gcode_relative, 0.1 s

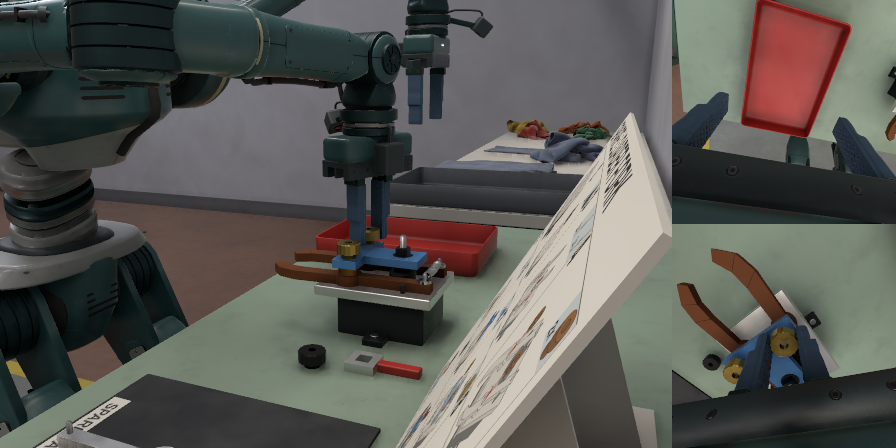R 464 19 104, 0 0 -100, 41 91 0, 27. L 458 299 231, 0 0 -100, 0 -100 0, 110. Base. Camera 727 -672 294, -40 89 -24, 91 40 -2

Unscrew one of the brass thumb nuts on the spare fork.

T1 G91 G1 X0.0 Y0.0 Z0.0 A0.0 B-0.1 C12.8 S16.8
